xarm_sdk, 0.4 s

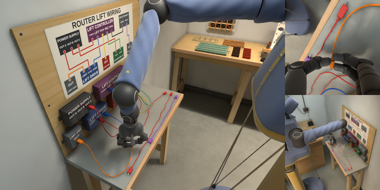R 624 161 47, 10 -20 -98, 87 48 -1, 4, tips 0 -15 159, 15 9 159, -15 13 160. Base. Camera 332 683 768, 33 -74 -58, -91 -41 0
arm.set_servo_cartesian([624.1, 161.2, 47.2, -179.4, 12.6, 119.1])
arm.set_gripper_position(20)
arm.move_thumb(0.0, -15.4, 158.9)
arm.move_index(15.2, 8.6, 159.1)
arm.move_middle(-15.2, 12.7, 160.3)
base.move(0.0, 0.0, 0.0)

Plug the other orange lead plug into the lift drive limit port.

arm.set_servo_cartesian([647.4, 189.8, 86.5, -176.7, 12.7, 136.5])
arm.set_gripper_position(0)
arm.move_thumb(0.0, 8.8, 140.5)
arm.move_index(15.2, -11.0, 146.6)
arm.move_middle(-15.2, -9.9, 146.8)
